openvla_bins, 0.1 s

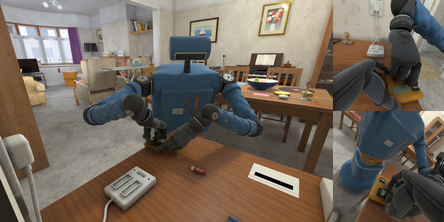R -46 132 656, 0 94 34, 68 -25 69, 0, tips 17 34 107, 25 58 109, 6 44 68, -13 40 60. L -2 142 653, -58 57 58, 47 -35 81, 53, tips 16 3 124, 27 -88 125, 6 -45 64, -14 -43 56. Camera 1108, -1 -94 -33

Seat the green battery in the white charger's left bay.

128 127 128 128 128 128 0 128 128 128 128 128 128 128 128 127 128 129 128 128 128 128 128 128 128 100 128 128 128 128 128 128 128 128 128 128 128 128
